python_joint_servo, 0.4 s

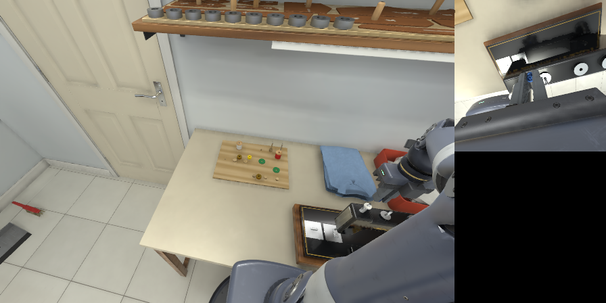R joints 35 14 98 0 69 -37, 356 -205 286, 0 0 -100, 4 -100 0, 11. Torso joints 542. Base. Camera 18 168 766, 65 13 -74, 20 -98 0
arm.servo_j([0.606, 0.237, 1.702, -0.002, 1.197, -0.646])
arm.gripper.move(0.011)
torso.move(0.542)
base.move(0.000, 0.000, 0.000)

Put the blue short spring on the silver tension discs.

arm.servo_j([0.710, 0.207, 1.708, -0.009, 1.223, -0.748])
arm.gripper.move(0.008)
